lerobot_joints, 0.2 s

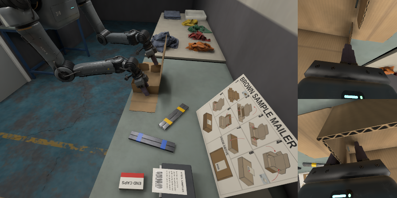R joints 8 -2 -21 88 23 -71 -3, 552 -126 801, 43 0 -90, -1 100 0, 44. L joints 15 3 -23 92 7 -81 17, 582 125 869, 44 0 -90, -1 100 0, 0. Torso joints 467. Base. Camera 653 -819 1394, -10 72 -69, 99 13 0
{"right_j1.pos": 8.3, "right_j2.pos": -1.6, "right_j3.pos": -20.9, "right_j4.pos": 88.2, "right_j5.pos": 23.0, "right_j6.pos": -71.0, "right_j7.pos": -2.7, "right_grip.pos": 47, "left_j1.pos": 15.3, "left_j2.pos": 3.5, "left_j3.pos": -22.7, "left_j4.pos": 92.4, "left_j5.pos": 6.9, "left_j6.pos": -81.1, "left_j7.pos": 16.6, "left_grip.pos": 0, "t1.pos": 466.7, "forward.pos": 0.0, "left.pos": 0.0, "turn_left.pos": 0.0}

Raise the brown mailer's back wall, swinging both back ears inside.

{"right_j1.pos": 7.3, "right_j2.pos": -1.5, "right_j3.pos": -20.7, "right_j4.pos": 88.8, "right_j5.pos": 22.8, "right_j6.pos": -69.9, "right_j7.pos": -2.7, "right_grip.pos": 5, "left_j1.pos": 15.1, "left_j2.pos": 3.4, "left_j3.pos": -22.6, "left_j4.pos": 91.6, "left_j5.pos": 6.8, "left_j6.pos": -80.2, "left_j7.pos": 16.5, "left_grip.pos": 0, "t1.pos": 466.0, "forward.pos": -0.1, "left.pos": 0.0, "turn_left.pos": 0.0}
